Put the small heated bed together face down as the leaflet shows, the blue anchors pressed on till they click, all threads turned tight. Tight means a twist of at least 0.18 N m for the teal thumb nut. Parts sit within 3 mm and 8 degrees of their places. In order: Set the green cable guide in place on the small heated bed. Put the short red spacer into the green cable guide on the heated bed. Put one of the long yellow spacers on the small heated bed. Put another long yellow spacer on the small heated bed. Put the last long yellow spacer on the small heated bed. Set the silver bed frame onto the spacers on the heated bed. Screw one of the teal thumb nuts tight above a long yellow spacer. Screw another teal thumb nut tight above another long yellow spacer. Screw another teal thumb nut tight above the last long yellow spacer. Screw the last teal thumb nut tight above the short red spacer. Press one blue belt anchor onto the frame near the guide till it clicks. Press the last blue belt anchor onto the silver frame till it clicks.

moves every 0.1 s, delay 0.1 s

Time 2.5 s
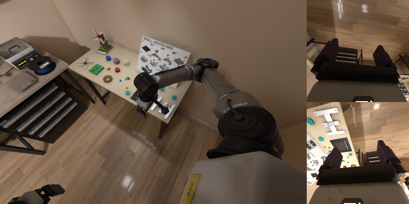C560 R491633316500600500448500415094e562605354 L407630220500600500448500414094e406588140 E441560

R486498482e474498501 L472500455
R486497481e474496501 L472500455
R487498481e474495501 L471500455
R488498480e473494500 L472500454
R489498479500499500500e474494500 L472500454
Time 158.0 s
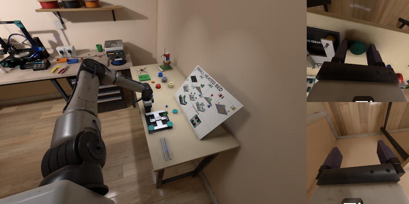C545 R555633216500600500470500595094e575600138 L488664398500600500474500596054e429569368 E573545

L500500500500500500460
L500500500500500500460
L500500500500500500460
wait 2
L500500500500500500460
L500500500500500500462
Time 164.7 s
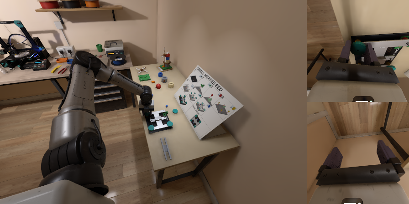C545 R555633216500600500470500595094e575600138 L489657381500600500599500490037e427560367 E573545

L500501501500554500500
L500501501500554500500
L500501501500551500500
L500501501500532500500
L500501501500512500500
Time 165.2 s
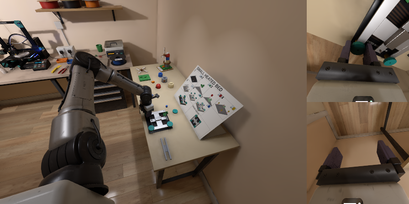C545 R555634216500600500470500595094e575600138 L489658381500600500548500412037e426561367 E573545

L500501501500502500500
hold
hold
L500500500500500500500
hold
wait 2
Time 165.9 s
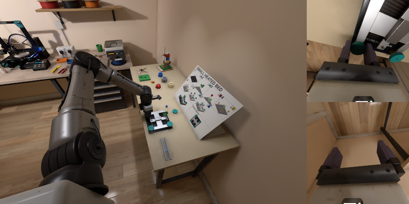C545 R555634216500600500470500595094e574600138 L489657381500600500538500407037e426561367 E573545

L500500500500500500510
L500500500500500500507
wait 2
L500500500500498500500
L500500500500481500500
L500501501500459500500
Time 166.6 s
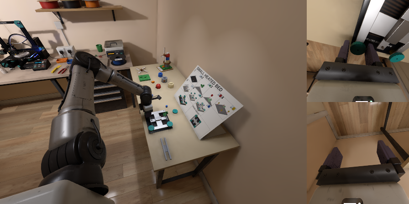C545 R555634216500600500470500595094e574600138 L489658381500600500539500408044e426561367 E573545

L500501501500447500500
L501501500500444500500
L501500500500444500500
L500500500500444500500
L500499500500444500500
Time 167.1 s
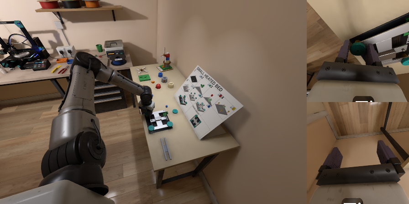C545 R555634216500600500470500595094e574600138 L489658382500600500598500481044e427561367 E573545

L500500500500443500500
L500500500500443500500
L500500500500443500500
L500500500500444500500
L500500500500444500500
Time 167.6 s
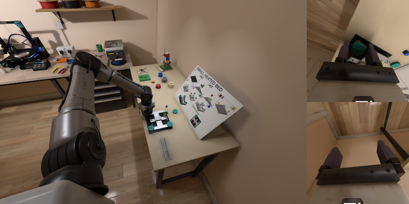C545 R555634216500600500470500595094e574600138 L489658382500600500574500567044e427561367 E573545

L500500500500444500500
L500500500499444500500
L500500500499443500500
L500500500500443500500
L500500500500444501500
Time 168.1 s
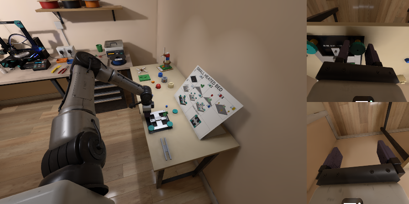C545 R555634216500600500470500595094e574600138 L489658382500600499482501598044e427561367 E573545

L500500500500444501500
L500500500500444500500
L500500500500444500500
L499500500500443500500
L500500500500443500500e496501499
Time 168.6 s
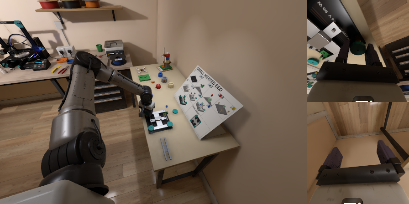C545 R555634216500600500470500595094e574600138 L489658382500600500407500536044e427561367 E573545

L500500500500444500500
L500500500500444500500
L500500500500443500500
L500500500500443500500
L500500500500444500500
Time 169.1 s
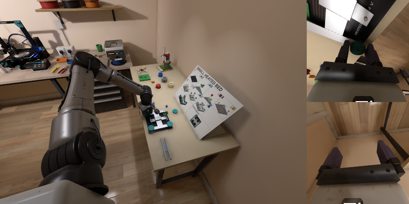C545 R555633216500600500470500595094e575600138 L489657382500600500421500439044e426561367 E573545

L500500500500446500500
L500499500500462500500
L500499500500483500500
hold
L500500500500500500460
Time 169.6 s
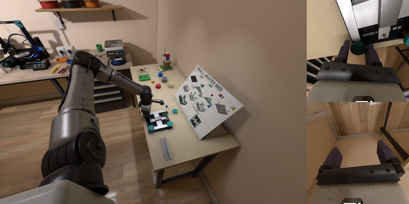C545 R555633216500600500470500595094e575600138 L489657382500600500484500401044e426561366 E573545

L500500500500501500460
L500500500500500500460
L500500500500500500500
L500500500500500500490
L500500500500500500490
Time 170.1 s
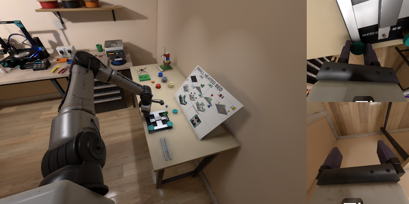C545 R555633216500600500470500595094e575600138 L489657382500600500484500401037e426561366 E573545

L500500500500502500490
L500500500500519500500
L500500500500540500500
L500500500500552500500
L500500500500556500500
L500500500500557500500
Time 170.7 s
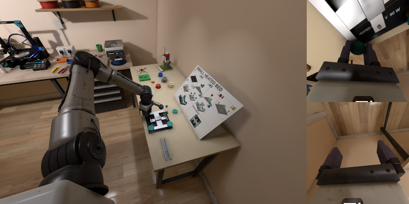C545 R555633216500600500470500595094e575600138 L489657382500600500440500420037e426561367 E573545

L500500500500557500500
L500500500500556500500
L500500500500556500500
L500500499500556500500
L500500499500557500500
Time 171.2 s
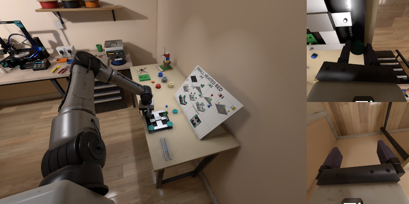C545 R555633216500600500470500595094e575600138 L489657382500600500400500509037e427561367 E573545

L500500500500557499500
L500500500500556499500
L500500500500556500500
L500500500500557500500
L499500500499557500500
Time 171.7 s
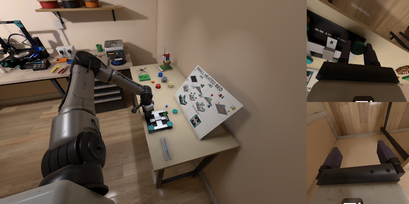C545 R555633216500600500470500595094e575600138 L489657382500600500456500590037e427561367 E573545

L499500500499556500500
L499500500500556500500
L500500500499557500500e498503500
L500500500499556500500
L500501500499556500500
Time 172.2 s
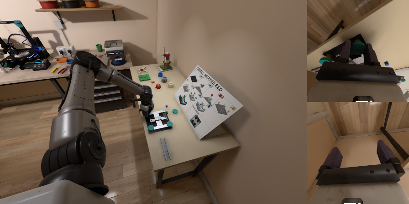C545 R555633216500600500470500595094e574600138 L489657382500600500554500584037e427561367 E573545

L500500500500557500500
L500500500500557500500
L500500500500556500500
L500500500500556500500
L500500500500556500500
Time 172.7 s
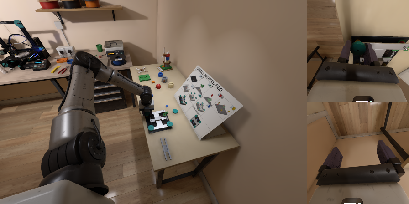C545 R555634216500600500470500595094e574600138 L489658382500600500599500488037e427561367 E573545

L500500500500557500500
L500500500500557500500
L501500500500555500500
L501500500500538500500
L501500500500517500500
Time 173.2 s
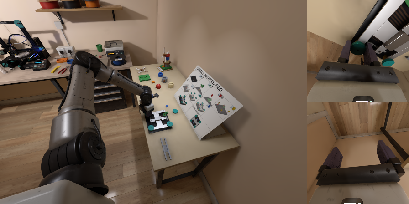C545 R555634216500600500470500595094e575600138 L489658382500600500552500414037e427561367 E573545

hold
hold
L500500500500499500510
L501500500500499500507
hold
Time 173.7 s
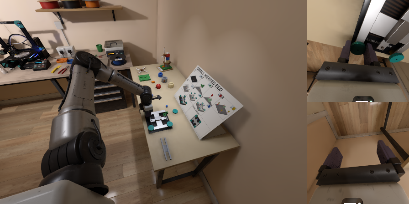C545 R555634216500600500470500595094e575600138 L489658382500600500538500408037e427561367 E573545

L501500500500500500500
L500500500500499500500
L499500500500482500500
L499500500500460500500
L500501500500447500500
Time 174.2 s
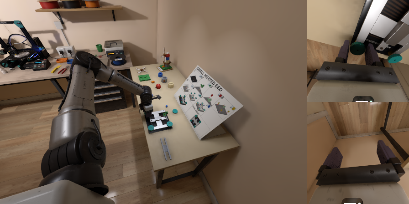C545 R555634216500600500470500595094e574600138 L489658382500600500554500416044e427561367 E573545

L500500500500444500500
L500500500500443500500
L500500500500443500500
L500500500500444500500
L500500500500444500500
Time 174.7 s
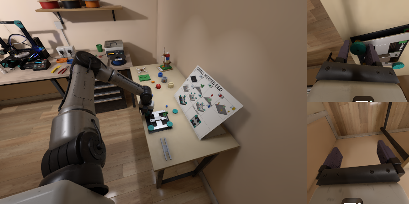C545 R555634216500600500470500595094e574600138 L489658382500600500600500491044e427561367 E573545

L500500500500443500500e499504500
L500500500500443500500
L500500499499443500500
L500500499499444500500
L500500500500444501500
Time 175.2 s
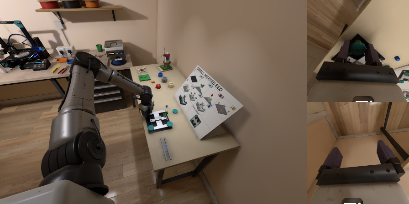C545 R555634216500600500470500595094e575600138 L489658382500600500559500581044e426561367 E573545

L500500501500444501500
L500500500500443500500
L500500500500443500500
L500500500500444500500
L501500500500444500500
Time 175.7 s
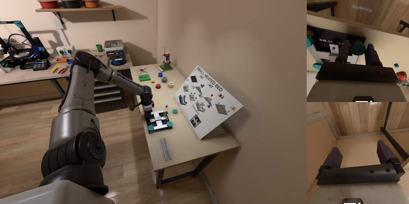C545 R555634216500600500470500595094e574600138 L489658382500600500462500593044e427561367 E573545

L501500500500443500500
L500500500500443500500
L500500500500444500500
L500500500500444500500
L500500500500444500500
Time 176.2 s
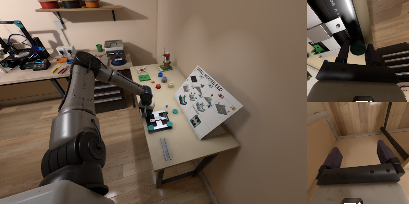C545 R555634216500600500470500595094e574600138 L489658382500600500401500516044e427561367 E573545

L499500500500443500500
L499500500500443500500
L500500500500444500500
L500500500500444500500
L500500500500445500500
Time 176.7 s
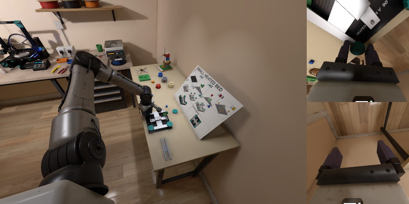C545 R555634216500600500470500595094e575600138 L489658382500600500435500424044e427561367 E573545

L500500500500462500500
L500500500500484500500
hold
L500500500500500500460
L500500500500500500460
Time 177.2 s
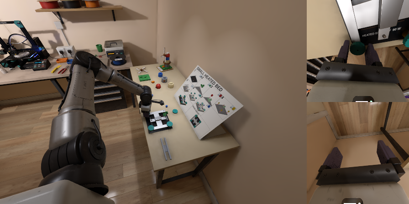C545 R555634216500600500470500595094e574600138 L489658382500600500484500401044e427560367 E573545

L500500500500500500460
hold
L500500500500500500460
hold
L500500500500502500500
L500500500500518500500e499503500
